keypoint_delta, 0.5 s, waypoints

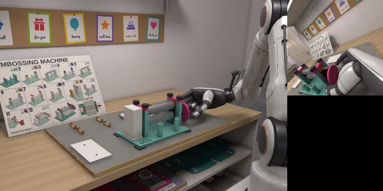R 169 340 1008, -72 39 -57, -63 -3 78, 62, tips 21 9 177, 21 123 178, 9 61 105, -14 57 93, -31 56 83. Base. Camera 415, 0 27 96, 100 -2 0

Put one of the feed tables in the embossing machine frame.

R493414495535533484493531536t501476499i501524499m500500501r500501500l501500501 B500500500
